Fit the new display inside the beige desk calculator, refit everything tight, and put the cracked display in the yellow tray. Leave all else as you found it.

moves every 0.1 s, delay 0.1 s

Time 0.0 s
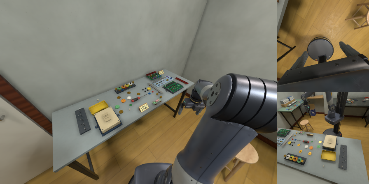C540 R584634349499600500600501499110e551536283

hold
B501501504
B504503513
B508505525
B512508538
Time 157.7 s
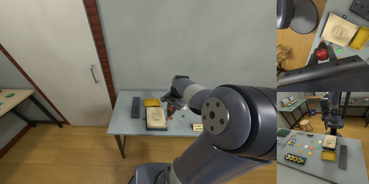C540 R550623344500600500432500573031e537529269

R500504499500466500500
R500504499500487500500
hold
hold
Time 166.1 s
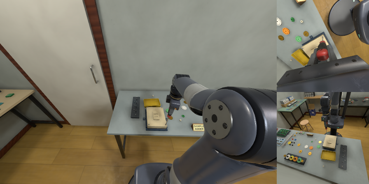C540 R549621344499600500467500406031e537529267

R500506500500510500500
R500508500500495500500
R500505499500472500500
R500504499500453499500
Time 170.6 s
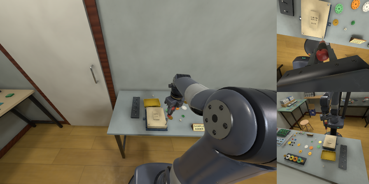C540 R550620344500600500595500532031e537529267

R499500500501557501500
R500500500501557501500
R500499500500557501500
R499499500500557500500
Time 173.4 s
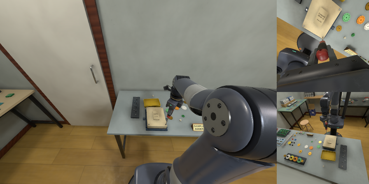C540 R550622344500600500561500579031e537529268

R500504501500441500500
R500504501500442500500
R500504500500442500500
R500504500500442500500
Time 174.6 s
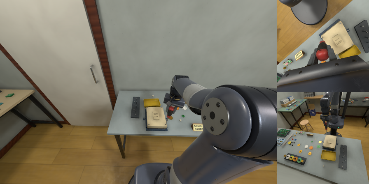C540 R549622345500600500408500540031e537529269

R501500499500508500500
R500496500500507500500
R501490501500504499500
R504484504499504497500
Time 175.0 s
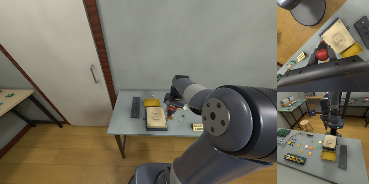C540 R549622344500600500412500548031e537529268

R508482507498507494500
R514487512498511491500
R520494516498513489500
R523500517498513489500
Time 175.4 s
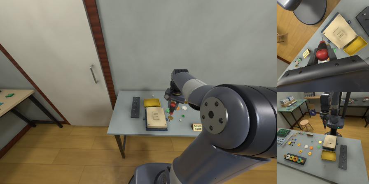C540 R553615348509600497418509557031e537530271

R525502517499513488500
R525503517500513488500
R525504516501513488500
R526505516501512487500
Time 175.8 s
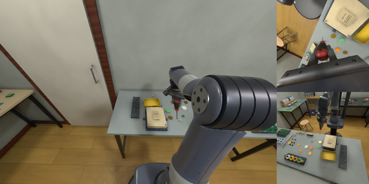C540 R564616355525596492435523572031e538532281

R526505515502511487500
R525506515502510487500
R526506514503510488500
R527507514504510488500
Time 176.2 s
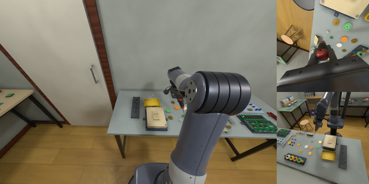C540 R575618362542590487454533583031e540536292

R527506513505510487500
R527507513505509487500
R528508513505508488500
R529509512506507488500
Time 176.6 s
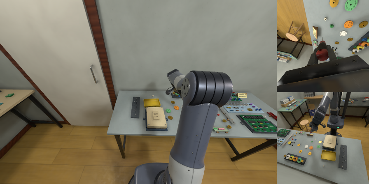C540 R587622368556581485474534590031e542540301

R529508511507506488500
R529508511507506488500
R530509511508506488500
R531512510508505488500
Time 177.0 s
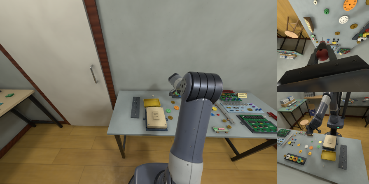C540 R600626374569571486490529595031e546545309

R531515508508504489500
R530519508509503489500
R528524506510502490500
R523531504510502491500
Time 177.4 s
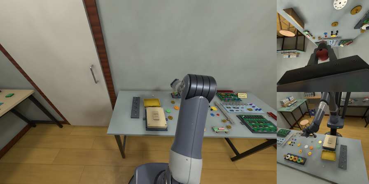C540 R614633378580560489501517599031e550552316

R517536501509501491500
R509535499507501493500
R504531498506500495500
R501522498504500497500
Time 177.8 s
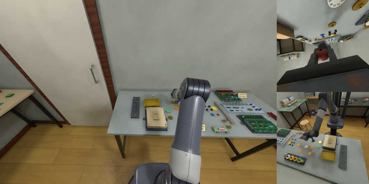C540 R622647379587550494505504600031e554561324

R500513498
R499505498
hold
hold
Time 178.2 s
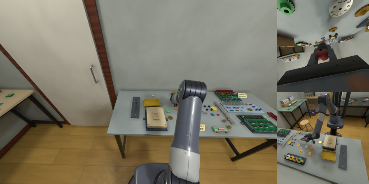C540 R622654379588547496505500600031e555565327

hold
hold
hold
R499498499
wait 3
R500502499500500500505
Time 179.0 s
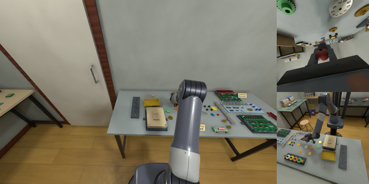C540 R622654379588547496505500600031e555564326

R500505498
R498509498
R495514499
R493520499500500500505
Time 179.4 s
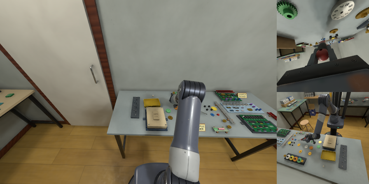C540 R621657379589546496504500600031e555566328

R493523499500500501505
R494522499
R494521499
R495519499
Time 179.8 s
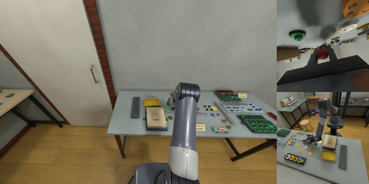C540 R619667379589546496505500600032e555571332

R497515500
R499510499
R499505499501500502500
R500503499
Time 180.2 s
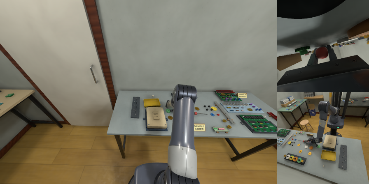C540 R617672379589546496505500600032e554576335

R500502499500500501523
hold
hold
hold
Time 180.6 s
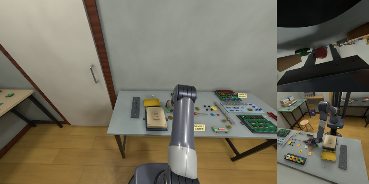C540 R617673379589546496504500600050e554576335

hold
hold
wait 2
R499496498
R497490498500501501503
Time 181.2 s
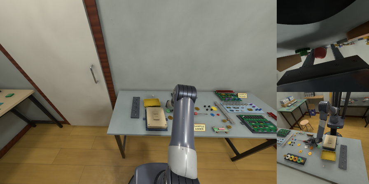C540 R617673379588547496504500600054e554576335

R494480499501502501500
R492472499504503502500
R487464498509508506500
R481460495514514511503
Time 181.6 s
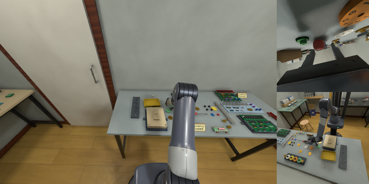C540 R615665379587548495507497600057e552570331

R470463493519519514500
R459469491521523516500
R450480489521524518500
R443490488520525518504
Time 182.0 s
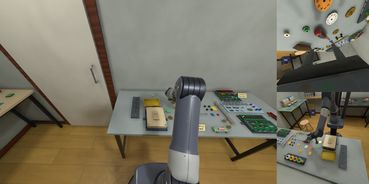C540 R602650376574567489536476590060e547555320

R440497488519526518500
R439502489518527519500
R439504489516527519500
R439505488514527519500
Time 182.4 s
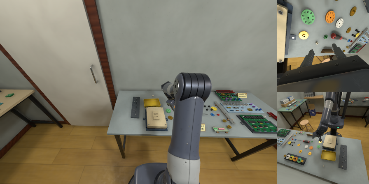C540 R575648372548587489573467559064e541547311

R439505489513527520500
R442504490512526520500
R449504491509524518500
R457503492506520515500
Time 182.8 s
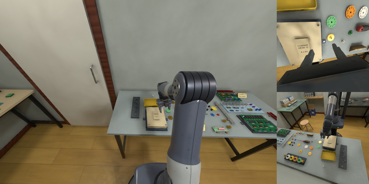C540 R549650368518598495597484519064e537541304

R470502495504514511500
R483501497502508507500
R493501498
hold
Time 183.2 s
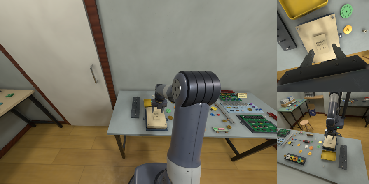C540 R535650366500600500600500497064e535540300

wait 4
R501500499
hold
hold
hold
R500503500501500500500
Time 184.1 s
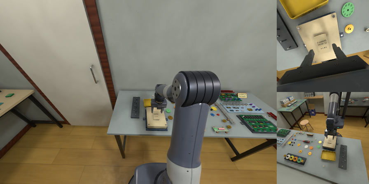C540 R534651366500600499600500496064e535540300

R500508500
R500514499
R500518499
R500519499
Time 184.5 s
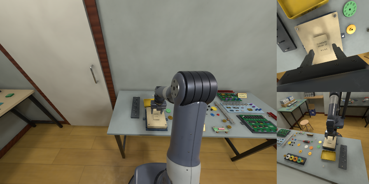C540 R534655366500600500600500496064e535541302

R500517499
R500511499
R500505499
R500501500
